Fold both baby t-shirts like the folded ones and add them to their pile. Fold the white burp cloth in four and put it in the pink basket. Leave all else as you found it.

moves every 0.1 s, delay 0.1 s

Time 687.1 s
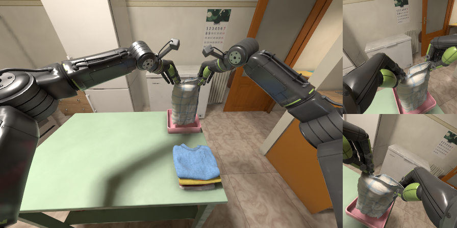C535 R532550387472593523488473595000t517542625i522554627m504546624r487547622l472549609e595547301 L506546386552583521495527404000t514454623i522449626m502449628r488453622l472451609e419528306

R500517499 L501518499e499506502
R500517500501500500500 L500517500501500500500e499504501
R500516501 L499517501
R500516503501500500500 L499516503502500500500
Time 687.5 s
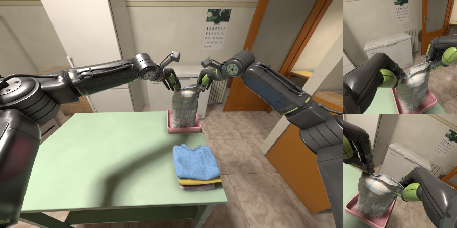C535 R533558387472593524488472595000t517542625i522554627m504546624r487547622l472549609e598551300 L507554386552583521495528404000t514454623i522449626m502449628r488453622l472451609e418530307

R499515506502500501500 L499515505
R499513509502500500500 L499513509
R499511512502500500500 L499512512502500500500
R498510513502500500500 L499510513
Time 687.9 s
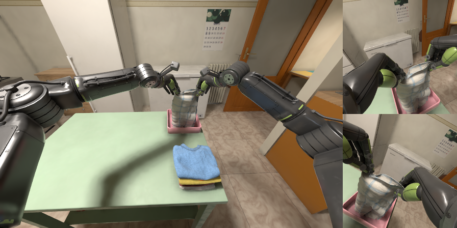C535 R533565390472592525488470595000t517542625i522554627m504546624r487547622l472549609e598555300 L506561389552583523495529405000t514454623i522449626m502449628r488453622l472451609e419534308

R499511512502500500500e495503503 L499511512502500500500
R499511512503500500500 L500511512503500500500
R499510512503500500500 L499511512503500500500
R499512511503500500500 L499511511503500500500
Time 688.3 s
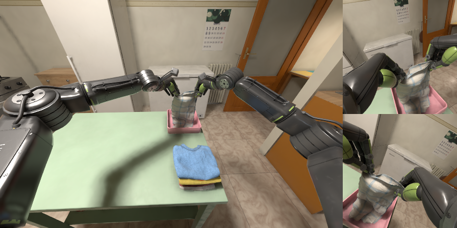C536 R533570396471592528488467594000t517542625i522553627m504546624r487547622l472549609e595557301 L506567395552582525495532406000t514454623i522449626m502449628r488453622l472451609e421538310

R499512511 L499511511503500499500
R499512511502500500500 L499512511503500500500
R499511512503500500500 L499512512503500500500
R499512512503500500500 L499512511
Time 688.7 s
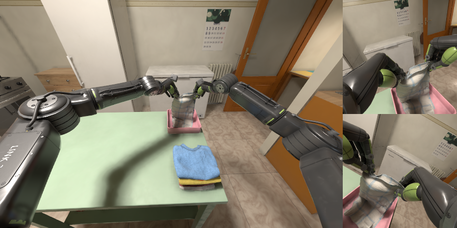C536 R532576401471591531487464593000t517542625i522553627m504546624r487547622l472549609e593560302 L506572400552581528495536407000t514454623i522449626m502449628r488453622l472451609e423542312

R499512511503500500500 L499512511502500500500
R499512510 L499512511503500500500e509509503
R499512510502500500500 L499512511503500500500e510508503
R499512511503500500500 L499512510
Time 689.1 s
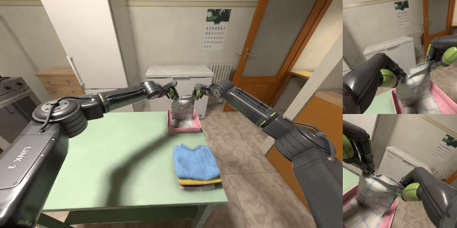C536 R532582407471590534487461591000t517542625i522553627m504546624r487547622l472549609e590563304 L506578406552580531494539408000t514454623i522449626m502449628r488453622l472451609e427547313

R500512511503501500500 L499512510502499500500
R499512511502501500500 L499512511503499500500
R499512511502500500500 L499513511503500500500
R499512511503500500500 L499512511503500499500
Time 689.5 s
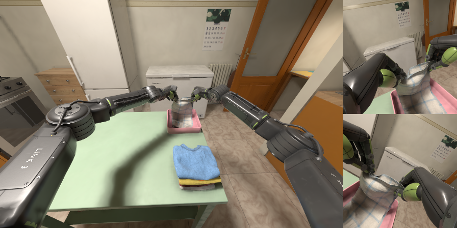C536 R532588412471588537488458590000t517542625i522554627m504546624r487547622l472549609e586566305 L506584411551579534495542409000t514454623i522449626m502449628r488453622l472451609e431551314

R499512510503500500500 L500512510
R499510508 L499509508502500500500
R499506505502500500500 L499506504
R500502502 L499502501
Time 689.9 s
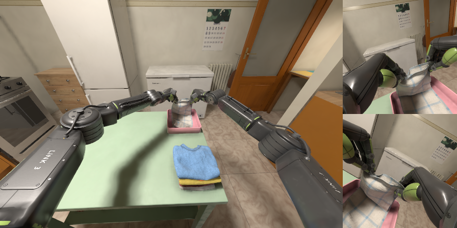C536 R532593417471587540488456589000t517542625i522553627m504546624r487547622l472549609e581569307 L506589416552578536495544411000t513454623i522449626m502449628r488453622l472451609e436555315

hold
hold
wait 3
R498498498 L500499497
hold
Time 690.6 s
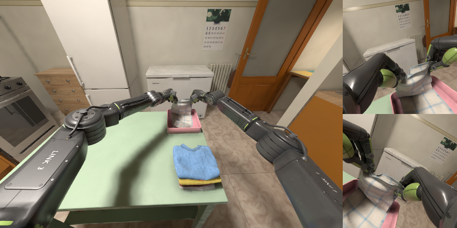C536 R532594418471587541488455588000t517542625i522554627m504546624r487547622l472549609e580569307 L506590417552578536495545411000t513454623i522449626m502449628r488453622l472451609e437555315

R499498498
hold
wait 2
R500499495 L500500494
R500499492 L499500491
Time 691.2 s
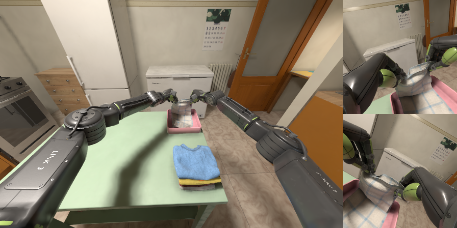C536 R532594418471587541488455588000t517542625i522553627m504546624r487547622l472549609e580569307 L506590417552578536495545411000t513454623i522449626m502449628r488453622l472451609e437556315

R500499488500500501500 L499500487
R500499485 L499500484
R500500484 L500501483
R500500485e512500495 L499501484
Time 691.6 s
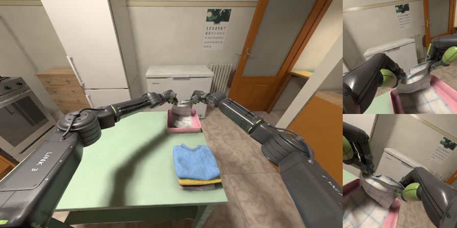C536 R532594414471586541488454588000t517542625i522554627m504546624r487547622l472549609e585571305 L506591413551578536495545411000t513454623i522449626m502449628r488453622l472451609e431557314

R499502485e511501495 L499502484501501500500
R499502485 L499503484
R499504485 L499505485501500500500e490507497
R499505486501500500500 L499506486
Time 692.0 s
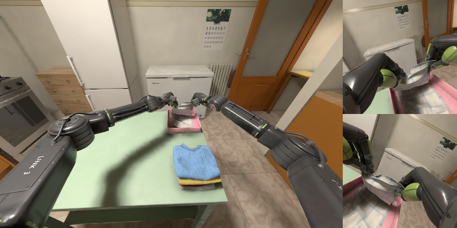C536 R532595408471586541488454588000t517542625i522554627m504546624r487547622l472549609e590572302 L505592406552577537494546411000t513454623i522449626m502449628r488453622l472451609e425561313

R499506487 L499507486501500500500
R499506488 L499508487
R499507488501500500500 L499508488501500500500
R499508488 L500509488
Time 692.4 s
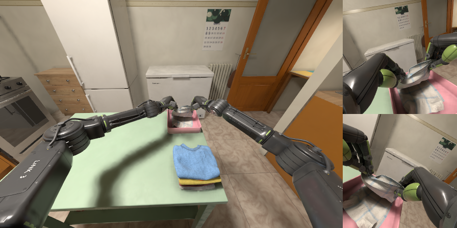C536 R532598403471586542489454588000t517542625i522554627m504546624r487547622l472549609e594575299 L505595401551577538494547412000t513454623i522449626m502449628r488453622l472451609e421565312

R499508488501500500500 L499509488501500500500
R499507488 L499509488
R499507488501499500500 L499509488502501499500
R499507489502499500500 L500509489
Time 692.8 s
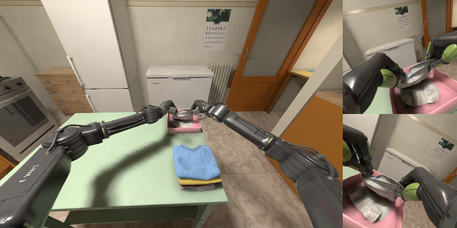C535 R532602398471585543489452587000t517542625i522554627m504546624r487547622l472549609e597579296 L505599397551577539495548412000t513454623i522449626m502449628r488453622l472451609e418570310

R499508490 L499510489501500500500
R499509490 L500509490
R499507492 L500508492501500500500
R499504494501500500500 L499506494
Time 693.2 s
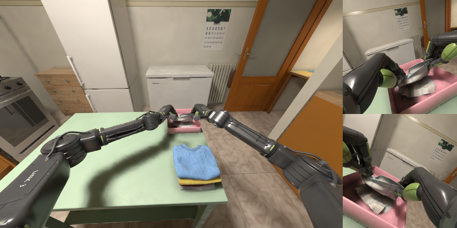C535 R531606394470585544488451586000t517542625i522554627m504546624r487547622l472549609e599583293 L505604392551576540494550413000t514454623i522449626m502449628r488453622l472451609e416575308

L499503496
R500500498
hold
hold
hold
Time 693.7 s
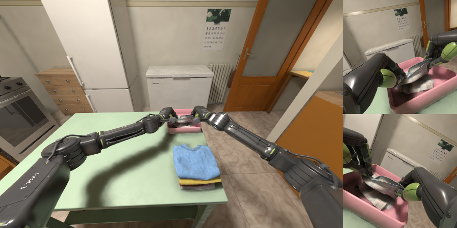C535 R531607393470584545488450586000t517542625i522554627m504546624r487547622l472549609e599585292 L505606391551576540494550414000t513454623i522449626m502449628r488453622l472451609e416578307

hold
R500499500 L500498500
hold
hold
L499499499
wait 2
R500496501 L499496501
R500493504 L499492504
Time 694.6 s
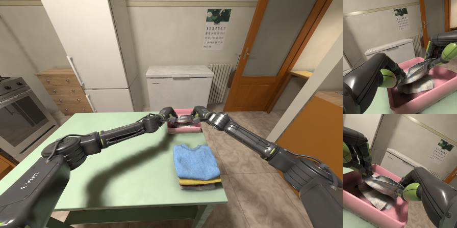C535 R531607393470584545488450586000t517542625i522554627m504546624r487547622l472549609e599585292 L505606391551576540494550414000t513454623i522449626m502449628r488453622l472451609e416577307

R499489506 L500488507
R499488508499500500500 L500486509499500500500e505483506
R499487510 L500485510
R500486510 L499485511499500500500
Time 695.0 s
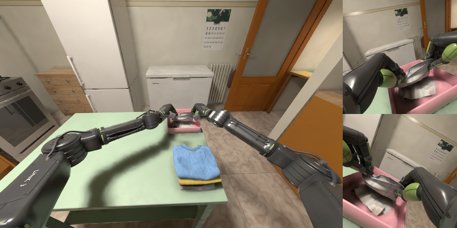C535 R531604396470585544488451586000t517542625i522554627m504546624r487547622l472549609e598582294 L505602394551576540494549413000t513454623i522449626m502449628r488453622l472451609e417573309

R500487510499501500500 L499486511
R499487510 L499485511499500500500
R499487511 L500485510
R500487511499500500500 L500485510499500500500
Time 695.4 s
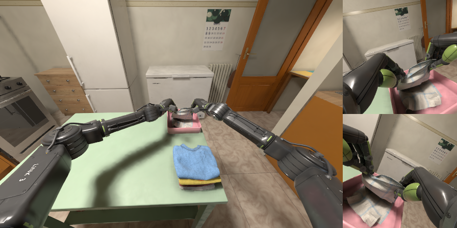C535 R531599401471585543489452587000t517542625i522554627m504546624r487547622l472549609e595578298 L505596400551577539494548412000t513454623i522449626m502449628r488453622l472451609e419567311

R500487510e493485509 L500486511
R500487511499500500500 L499487512499499500500
R501490512499500500500 L500489513498500500500
R500492514499500500500 L499492515
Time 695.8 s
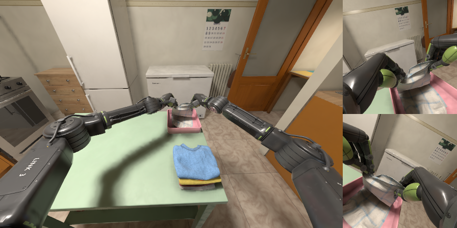C536 R531594406471586542489454588000t517542625i522554627m504546624r487547622l472549609e592572301 L505591405551577538495547412000t513454623i522449626m502449628r488453622l472451609e423561313

R500496515 L500495516
R500498516 L500499516
R500501516 L500500516
R500501516 L500501515
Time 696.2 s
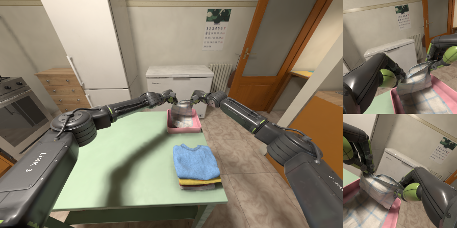C536 R532592413471587540488455588000t517542625i522554627m504546624r487547622l472549609e586569304 L505589412552578536494545411000t513454623i522449626m502449628r488453622l472451609e430556314

R500501512 L499500511
R500500508 L499500507
R499500503e491500503 L499499503e511496501
Re495499502
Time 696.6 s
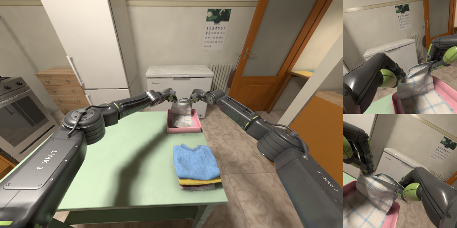C536 R532593418470587541488455588000t517542625i522554627m504546624r487547622l472549609e580568307 L505590418552578536494545411000t513454623i522449626m502449628r488453622l472451609e437555315

R500499498
hold
hold
hold
